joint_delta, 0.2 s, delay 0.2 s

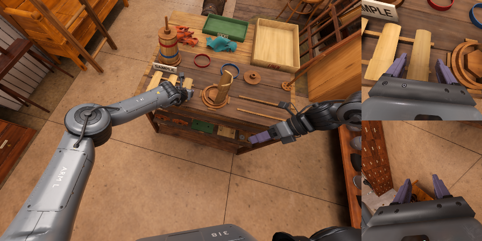R joints 138 97 -143 124 -74 26 -65, 305 -333 1042, -6 59 -80, 9 -80 -60, 54. L joints 78 -1 -112 59 -30 -25 -59, 662 -95 904, 61 -27 -74, -40 -92 0, 74. Torso joints 486. Base. Camera 215 -8 1593, 36 -5 -93, -14 -99 0

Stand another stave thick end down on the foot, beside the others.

R500500500500501500500480 L465449488377526550468500 B500500500
